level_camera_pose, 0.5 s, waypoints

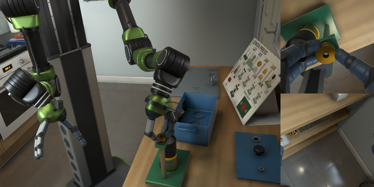R -287 494 620, 29 71 -64, -68 -32 -66, 126, tips 0 -75 146, 12 74 147, -12 74 147. L 18 505 651, 1 100 0, -74 1 -67, 19, tips 0 18 143, 12 -17 145, -12 -19 146. Base. Camera 707, -4 47 88, 100 9 0
R428624405529571436432468434126t500500500i500500500m500500500 L505626413501600500426501433019t500500500i500500500m500500500 B500500500

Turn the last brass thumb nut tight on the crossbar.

L504626413500600499405500468018t500502500i500499500m500499500
